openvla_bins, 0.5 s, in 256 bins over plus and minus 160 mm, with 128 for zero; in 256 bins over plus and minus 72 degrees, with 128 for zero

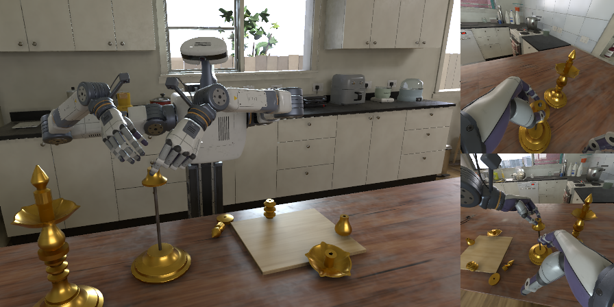R -245 -16 894, 65 70 30, 13 28 -95, 96, tips 15 -12 123, 21 106 124, 4 106 125, -13 107 122, -28 104 102. L -173 33 748, -62 76 17, -8 -28 96, 11, tips 14 -30 124, 15 -66 125, 7 -45 63, -10 -43 56, -22 -41 51. Base. Camera 505, -2 -96 -29

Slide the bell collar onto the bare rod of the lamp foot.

128 128 128 128 128 128 255 128 128 128 128 128 128 128 128 128 128 128 128 128 128 128 129 212 153 128 128 128 0 128 128 128 128 128 128 128 128 128 128 128 128 128 128 128 128 128 128
